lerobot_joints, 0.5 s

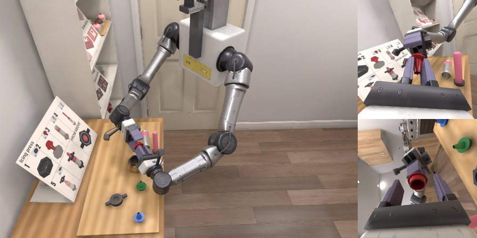R joints 47 -1 -43 72 86 -49 -147, 593 166 198, 12 97 -23, 5 -24 -97, 70. L joints 44 27 -32 56 144 -90 59, 599 203 190, -12 -97 23, -88 0 -48, 18. Torso joints 409. Base. Camera 991 884 1031, -50 -57 -65, -76 65 1
{"right_j1.pos": 46.9, "right_j2.pos": -0.7, "right_j3.pos": -43.3, "right_j4.pos": 71.7, "right_j5.pos": 85.5, "right_j6.pos": -49.4, "right_j7.pos": -147.4, "right_grip.pos": 74, "left_j1.pos": 44.0, "left_j2.pos": 27.4, "left_j3.pos": -32.1, "left_j4.pos": 55.8, "left_j5.pos": 143.7, "left_j6.pos": -90.0, "left_j7.pos": 59.5, "left_grip.pos": 20, "t1.pos": 408.9, "forward.pos": 0.0, "left.pos": 0.0, "turn_left.pos": 0.0}

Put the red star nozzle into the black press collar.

{"right_j1.pos": 47.0, "right_j2.pos": -0.8, "right_j3.pos": -43.3, "right_j4.pos": 71.4, "right_j5.pos": 85.7, "right_j6.pos": -49.4, "right_j7.pos": -147.6, "right_grip.pos": 33, "left_j1.pos": 44.0, "left_j2.pos": 27.4, "left_j3.pos": -32.2, "left_j4.pos": 55.7, "left_j5.pos": 143.7, "left_j6.pos": -90.0, "left_j7.pos": 59.5, "left_grip.pos": 15, "t1.pos": 408.9, "forward.pos": -0.1, "left.pos": 0.0, "turn_left.pos": 0.0}
